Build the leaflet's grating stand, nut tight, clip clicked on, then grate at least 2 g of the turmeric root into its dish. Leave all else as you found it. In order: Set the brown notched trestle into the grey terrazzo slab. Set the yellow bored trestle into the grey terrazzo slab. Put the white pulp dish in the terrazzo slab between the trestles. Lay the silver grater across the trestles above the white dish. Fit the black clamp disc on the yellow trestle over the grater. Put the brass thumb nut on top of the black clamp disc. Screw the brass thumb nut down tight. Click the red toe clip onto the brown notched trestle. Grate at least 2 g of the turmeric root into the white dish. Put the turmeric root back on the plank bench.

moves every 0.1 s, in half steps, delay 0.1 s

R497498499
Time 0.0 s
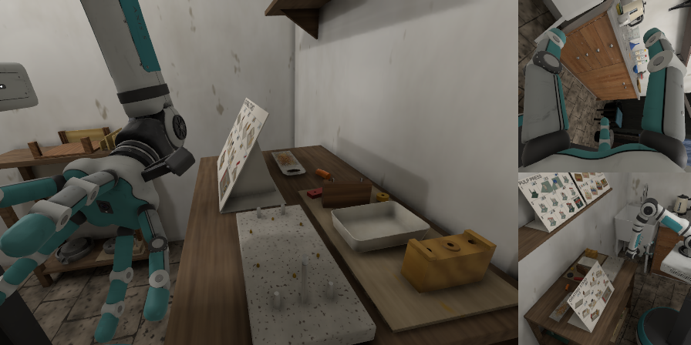C524 R454540285495529404402478499158t500410647i585472647m553573647r447573647l415472647e436422339

Ri502499499l498499499
Ri510497495l490497495
R498500497i519494489l481494489
Ri518494489l482494489
Ri516495489l484495489
Ri512496491l488496491
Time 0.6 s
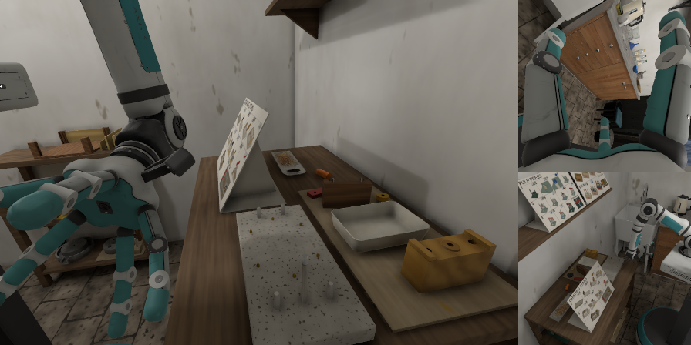C524 R454540285495528404402478499158t500410647i605466636m553573647r447573647l395466636e436423339

hold
hold
R497496499
R497482499501500497500t500504500m498497500r502497500
R499466498501502490500t500507500m496494500r504494500
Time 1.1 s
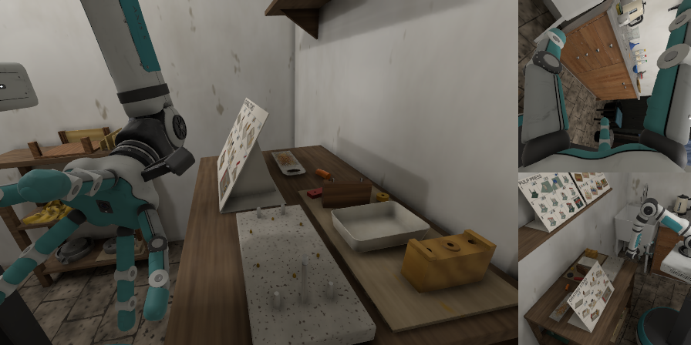C524 R454539285495529404402479499158t500411647i613463629m552572647r448572647l387463629e435421339

R500452500503504473500t500510500m494492500r506492500
R501444502505508456500t500510500m494492500r506492500
R505444504508512441500t500509500m494492500r506492500
R508450507510514432500t500507500m494491500r506491500
R509454509514516430500t500505500m494491500r506491500
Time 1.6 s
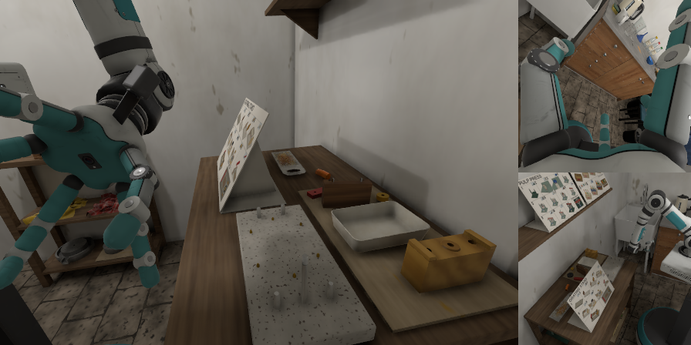C524 R455525286502536407403523507131t500426647i613463629m543559647r457559647l387463629e424406337

R510456510519516432500t500505500m494491500r506491500
R513460511522516433500t500506500m493491500r507491500
R515462515526518435500t500507500m493491500r507491500
R519466517528518439500t500508500m493491500r507491500
R521470518531520441500t500508500m493491500r507491500
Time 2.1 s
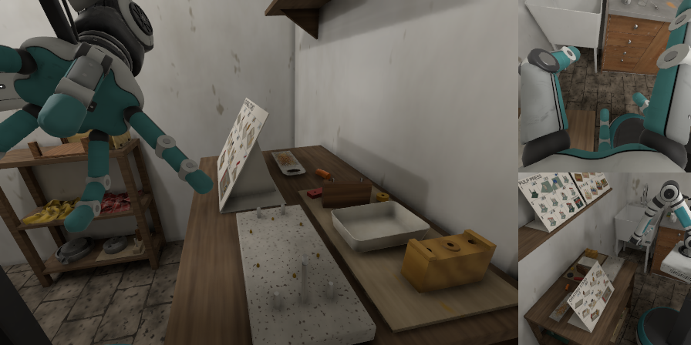C524 R460515291514551415436570532103t500435647i613463629m533546647r467546647l387463629e408392332

R525474520535524444500t500508500m493491500r507491500
R526478522536526446500t500508500m493491500r507491500
R529484523537528447500t500508500m493490500r507490500
R529488523539530451500t500510500m493490500r507490500
R530492525541534454500t500511500m493490500r507490500
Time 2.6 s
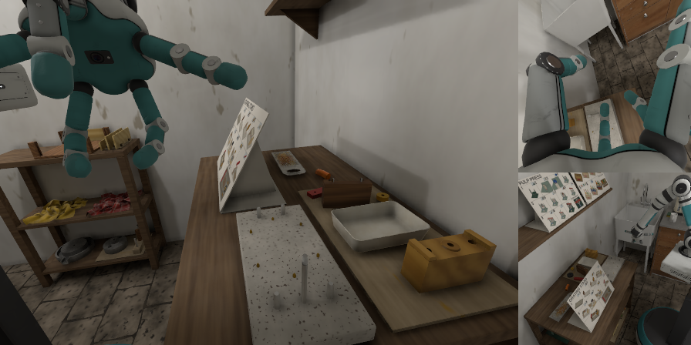C524 R468511298525568431488573567071t500448647i613463629m523532647r477532647l387463629e396385328

R530496525543538458500t500511500m497495500r503495500
R530500525543540462500t500511499m497496499r503496499
R529504523542542465500t500511499
R529506523543544467500t500506500
R529508523543548471500t500505500
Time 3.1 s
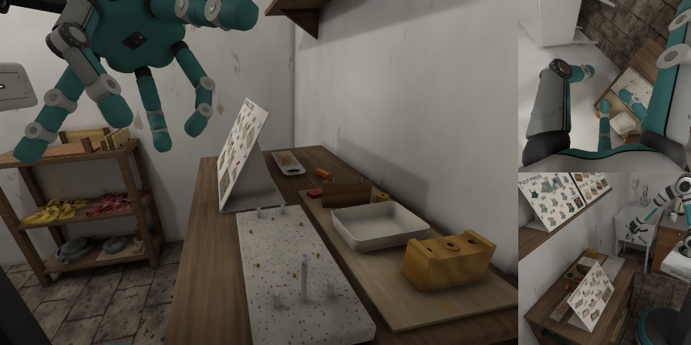C524 R477513306529582451540537584050t500465646i613463629m519526646r481526646l387463629e394383325

R529510523544550476500t500501500m499499500r501499500
R528514521544552480500t500506498i499501501m497495498r503495498l502501501
R525516520543554483500t500501500i500501500m501500500r499500500l500500499
R524518519542556486500t500504499i499500500m499498499r502498499l501500500
R524518519540556489500t500499501i501499499m502502501r498502501l498499498
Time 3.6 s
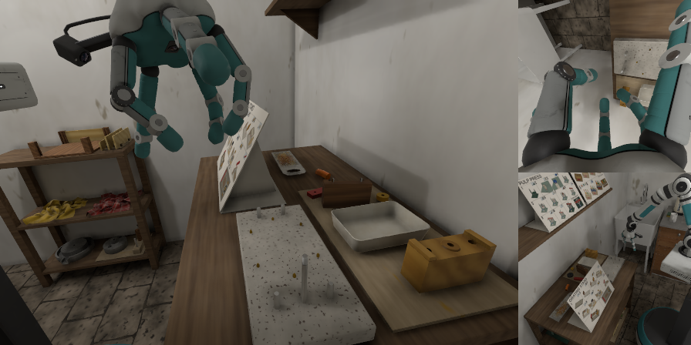C524 R485517313525593472581495558044t500469646i612464630m518524646r482524646l389464630e399385323

R524520519539558492500m501502501r499502501l499500500
R524522519537562496500
R523524517535564497500
R521524518531566499500
R521526518530566500500
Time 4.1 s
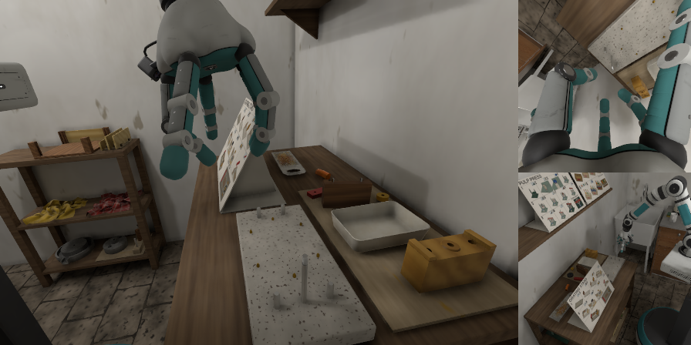C524 R492524319518598490598482498047t500468646i613463629m519526646r481526646l387464629e408390322

R521528518528568501500
R520528516524572502500
R520530516520574503500
R519532517517574502500l500500499
R516532516515574498500
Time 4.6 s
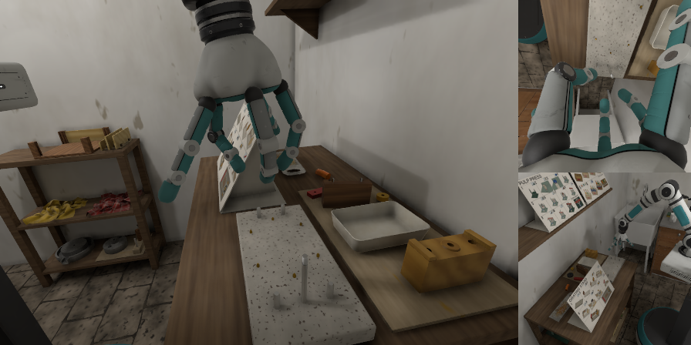C524 R498533325513599500573490433047t500468646i613463629m519526646r481526646l388464630e418398322

R517532514514574497500
R515534515514574492500
R515534515514572488500l500500501
R512536514517570486500
R511536512519568485500l500500501
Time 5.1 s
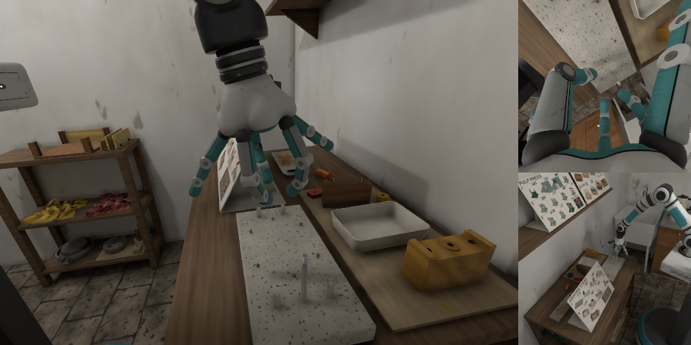C524 R503543329522598502512499401047t500468646i613463629m519526647r481526646l387463629e424403324

R511542512518558483500
R511544512515546482500
R510538510509528488500l499500499
R508528507505512493500
R504514503
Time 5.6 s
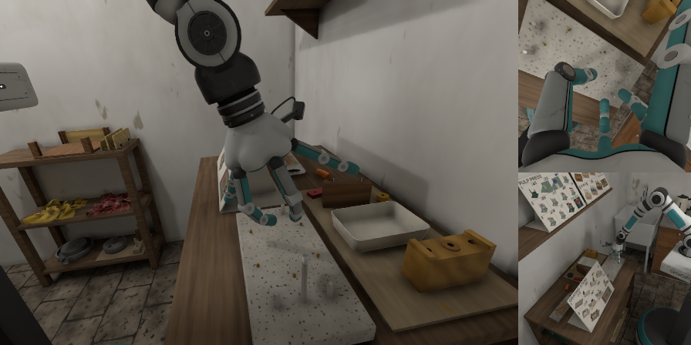C524 R507553333534594503477511403047t500468646i613463629m519526647r481526646l388464631e429409326

Rl498499498
hold
hold
Rl500500499
hold
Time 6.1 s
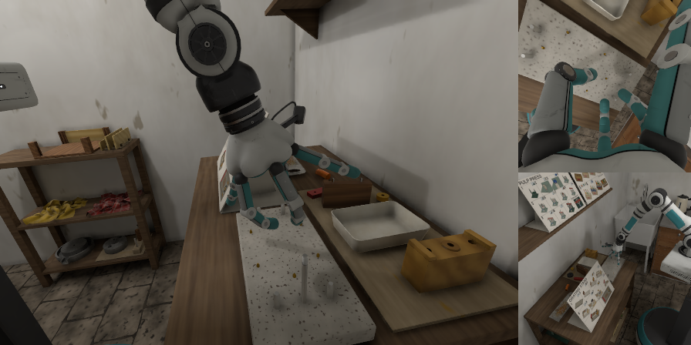C524 R507554333534594503477511403047t500468646i613463629m519526647r481526646l387463629e429410326

hold
R496496497l496499497
Rl496499496
hold
Rl499499499
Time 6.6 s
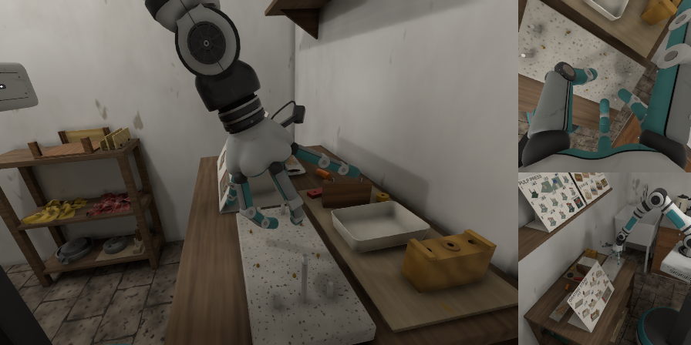C524 R506554333534594503477511403047t500468646i613463629m519526647r481526646l388464629e429409326

hold
B502503500
B506513500
B512527500
B518539500
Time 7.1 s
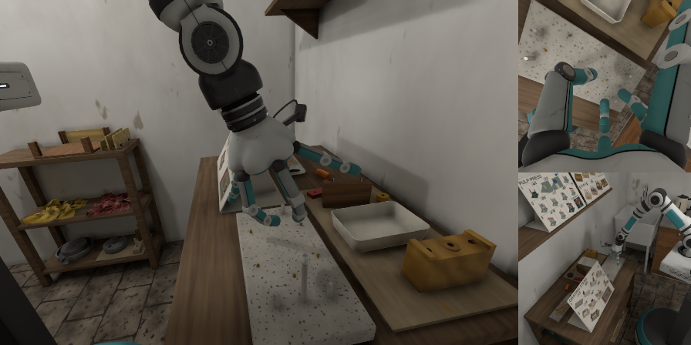C524 R509554337534594503477512403047t500468646i613463629m519526647r481526646l387463629e432410331

R501500506 B522548500
B524552500
B524551500
B522546500
B517538500
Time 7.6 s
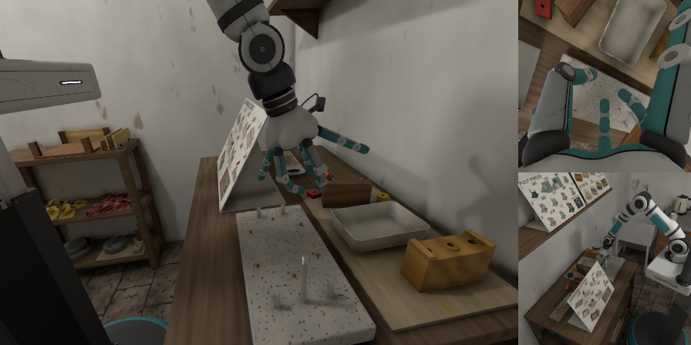C524 R524554364534594503477511403047t500468646i613463629m519526647r481526646l387463629e446409357

B512526500
B506512500
hold
hold
hold
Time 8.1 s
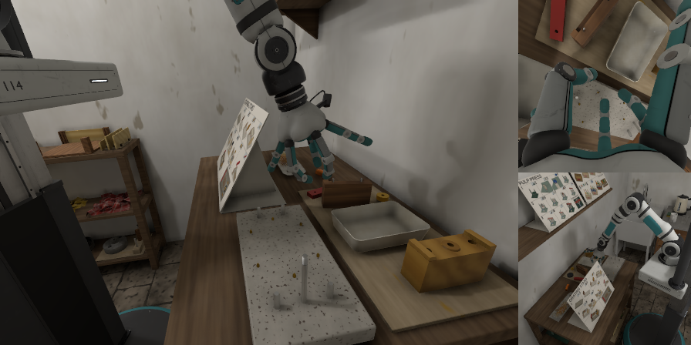C524 R527553369534594503477512403047t500468646i613463629m519526647r481526646l387463629e450409363

hold
hold
hold
hold
R507498505500498496500
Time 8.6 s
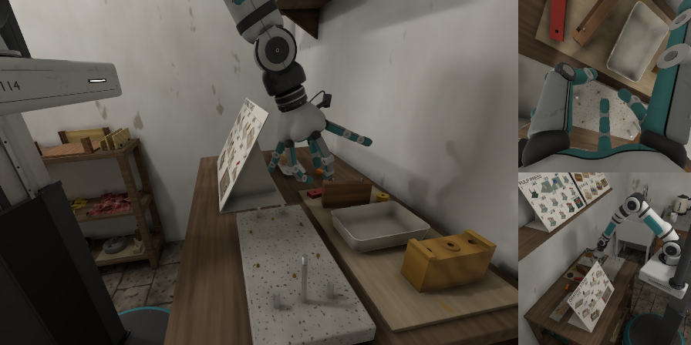C524 R528554370534594503477511403047t500468646i613463629m519526647r481526646l387463629e450409363

R519498517501496493500
R532498533501492490500
R544496542501490493500
R551496547498488513500
R554494548494488531500
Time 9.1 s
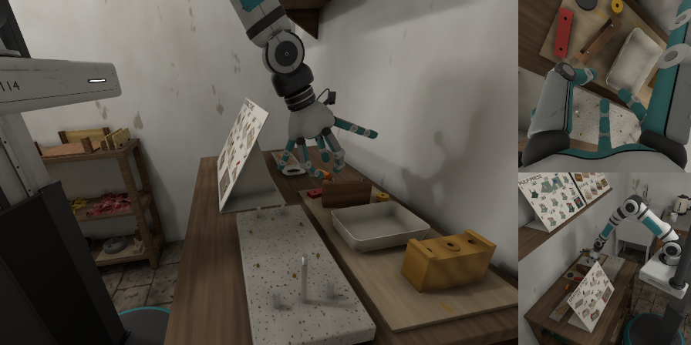C524 R538554379535594505485511402047t500468646i613463629m519526647r481526646l387463629e453414367

R549496543494488538500
R544498537494490538500
R539508533496492534500
R533520530497492527500
R520526519497494515500
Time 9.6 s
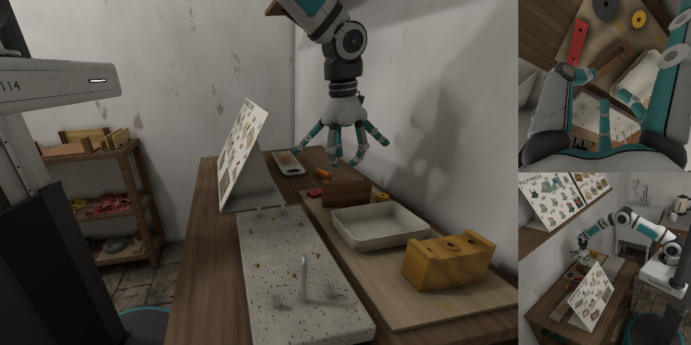C524 R549556390503600501491501400047t500468646i613463629m519526647r481526647l387463629e464436373

R506524506498498505500
R499514498
R496506497
hold
hold
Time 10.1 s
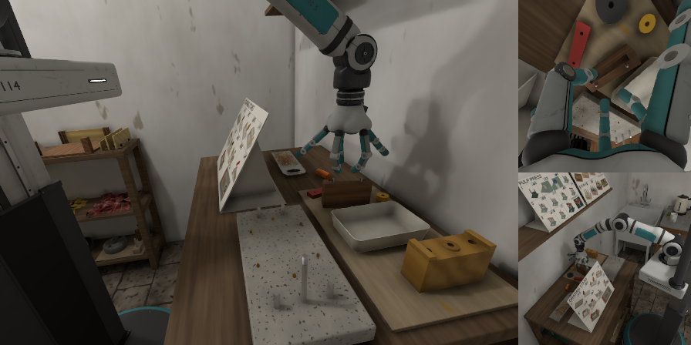C524 R550560391500600500492500400047t500468646i613463629m519526647r481526647l387463629e465442374

R504508495
R509520491
R509534488
R509540491
R503542494
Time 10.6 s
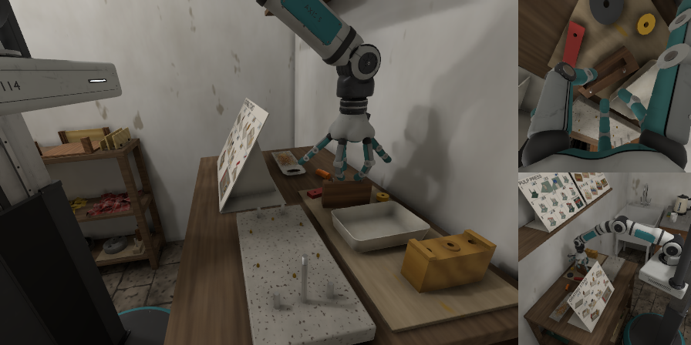C524 R552567389500600500492500400047t500468646i613463629m519526647r481526647l387463629e467450373

R500540496t500502500m499499500r501499500
R498534497t500505500m497496500r503496500
R497524499t500508500m495493500r505493500
R497512499t500510500m494491500r506491500
Rt500503499m498498499r501498499
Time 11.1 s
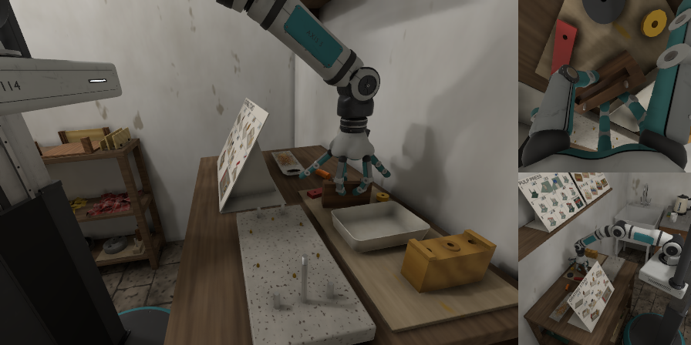C524 R553576389500600500492500400033t500476647i613463629m515520647r485520647l387463629e468457373

Rt500510495i498501502m494492496r506492496l502501502
Rt500519489i495502504m490487491r510487491l505502504
Rt500524485i493503506m488482488r513482488l507503506
Rt500523486i494502505m490483489r510483489l506502505
Ri494502505m493483490r507483490l506502505
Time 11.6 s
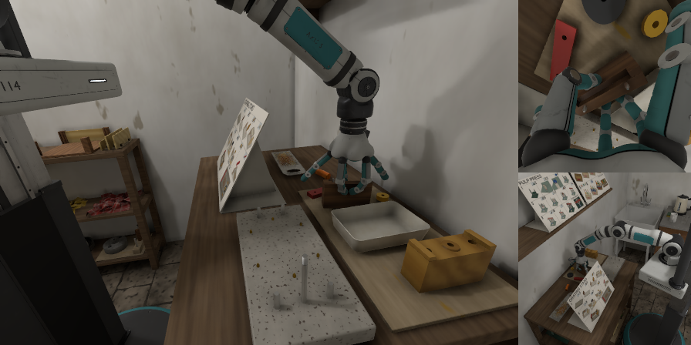C524 R553576389500600500492500400025t500479645i607465634m510518645r491518645l393465634e468457373

Ri494502505l506502505
Ri494502504l506502504
Ri494502504m494482490r505482490l506502504
hold
Ri494502503m495482490l506502503
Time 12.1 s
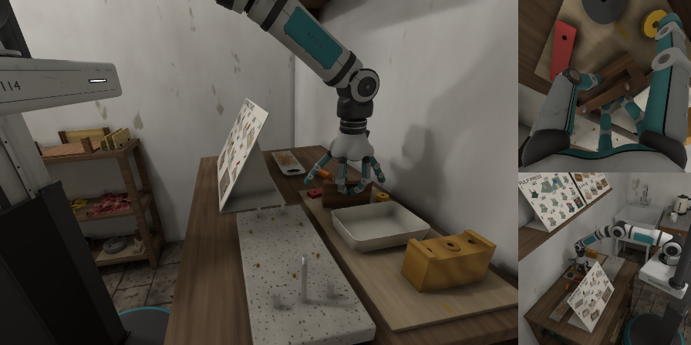C524 R553576389500600500492500400025t500479645i598468641m510518645r490517645l402468641e468457373

R499488498
R498476497i495501503r505482490l505501503
R494460490499492498500i495502502m496481490r504481490l505502502
R490446478499476498500
R488442470500458500500
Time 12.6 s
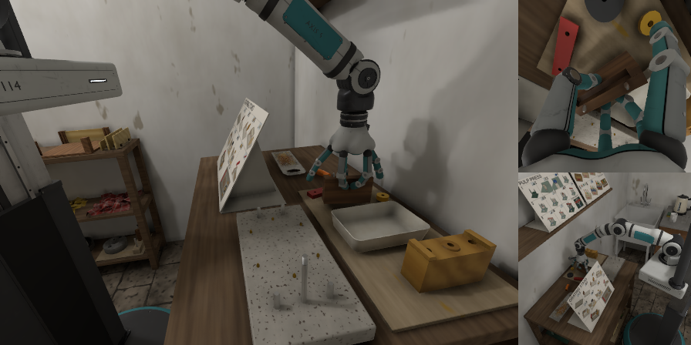C524 R552569387501600500501500400025t500478645i590471645m510517645r490517645l410471645e467449372

R485448469500440500500
R482456471500430500500t500523486m497481491r503481491
R477458471500428500500
R474458471498426501500
R473460472498426501500
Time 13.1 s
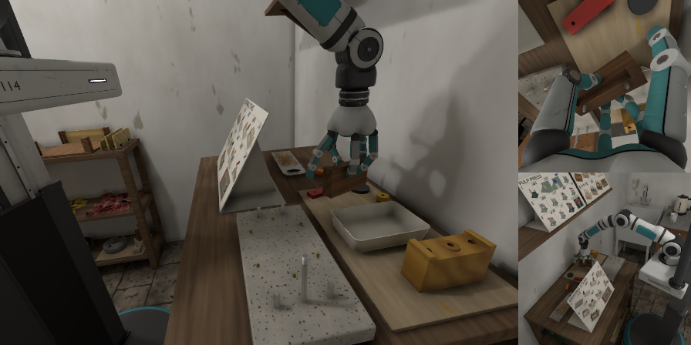C524 R547557379501600500560500420025t500478645i589471645m510517645r490517645l411471645e464434368

R467466470500428500500m498481491r502481491
R463470470500428500500
R459472472500426500500
R458476473498426501500m499481491r501481491
R456480474498426501500
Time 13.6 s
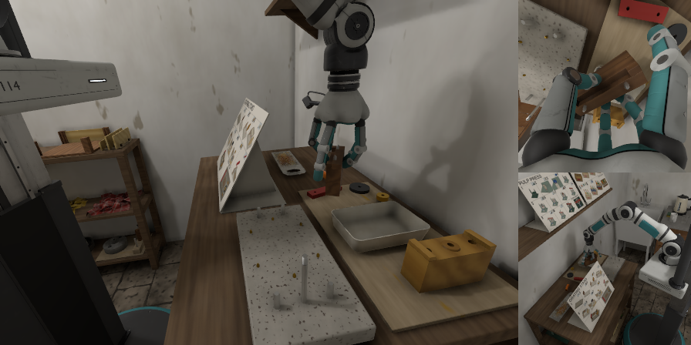C524 R538549372500600500597500477025t500478645i589471645m510517645r490517645l411471645e458422364

R453484478500426500500
R453488481500426500500
R449492483498428501500m500481491r500481491
R450498484498428501500
R449502487500426500500
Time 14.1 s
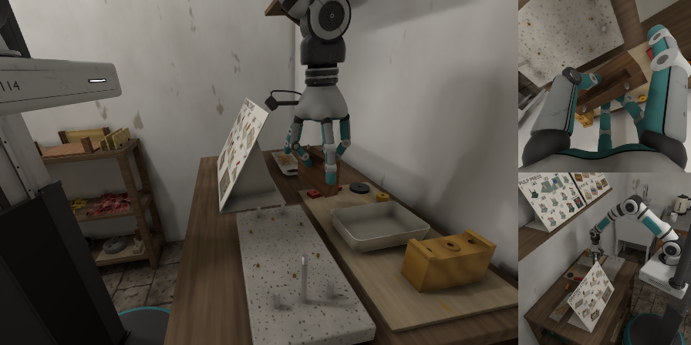C524 R525547367500600500589500545025t500478645i589471645m511517645r489517645l411471645e453412362

R449506492500426500500
R450508496500428500500m501481491r499481491
R452512500498428501500
R454514503498426501500
R457518508500426500500t500524485m502481492r498481492
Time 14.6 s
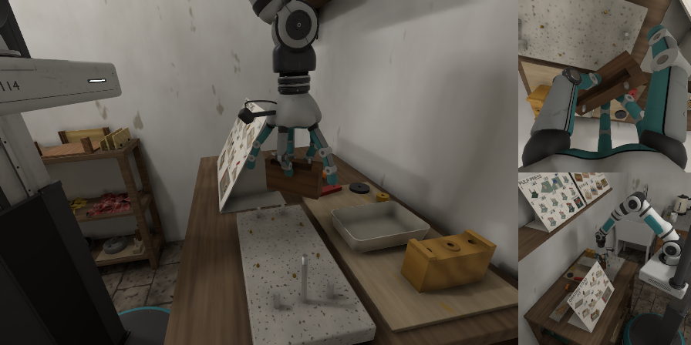C524 R512551367499600499539501592025t500478646i589471645m511517645r489517645l411471645e449408362

R459520513500428500500
R461522517500436500500
R463526523500446500500
R470526519500462500500
R482522512500482500500m503481492r497481492
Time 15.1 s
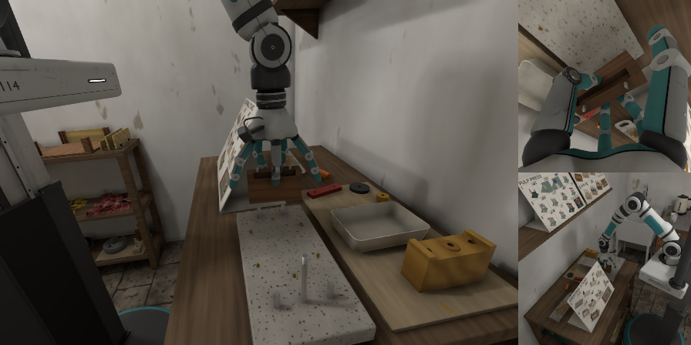C524 R502558372499600499486501599025t500478646i589471645m511517645r489517645l411471645e449408365

R491516505
R496508500
R499500498502500499500
Rm504481492r496481492
R496496497500500500500
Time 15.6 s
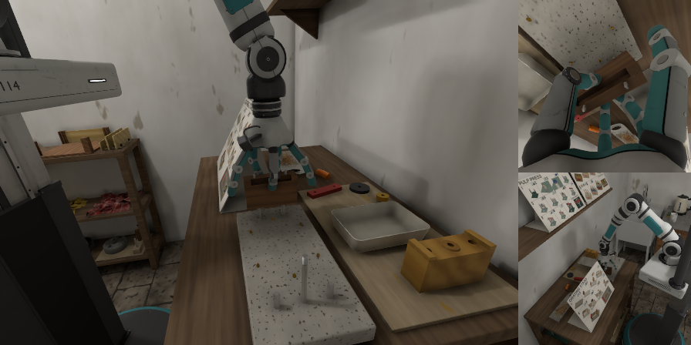C524 R502561373500600500483500599025t500478646i589471645m511516645r489516645l411471645e450410366

hold
hold
R497500499499500498500m505481492r495481492
R496502500496500497500
R496508500
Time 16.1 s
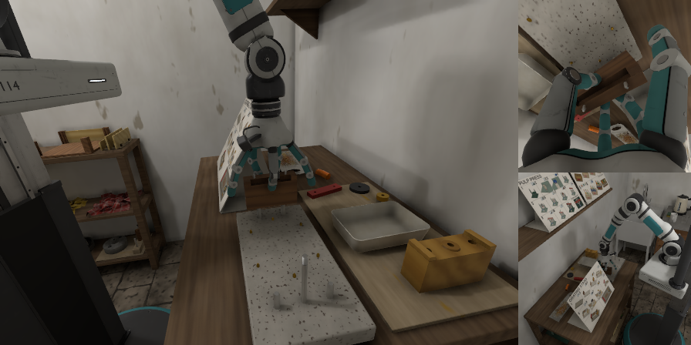C524 R501561373500600498483502599025t500478646i589471645m511516645r489516645l411471645e450410367

R497512499
R499512498t500525484m506481493r494481493
R499512498
R497516499
R497518499
